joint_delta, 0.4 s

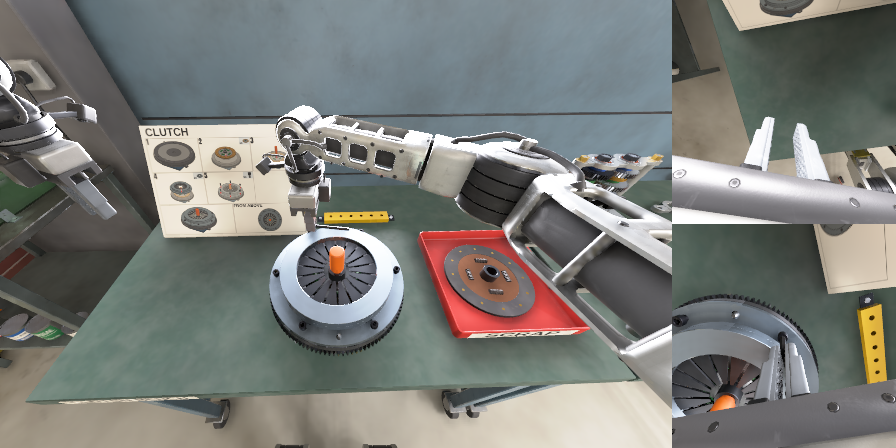R joints 83 0 -85 67 -99 92 -19, 477 56 137, 0 0 -100, 100 -7 0, 5. L joints 85 73 -71 95 -90 105 1, 419 419 233, -1 0 -100, -34 -94 1, 24. Torso joints 468. Base. Head 0 45. Camera 121 0 493, 71 0 -71, 0 -100 0

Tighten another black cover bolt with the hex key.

R494500508504495507757495 B500500500
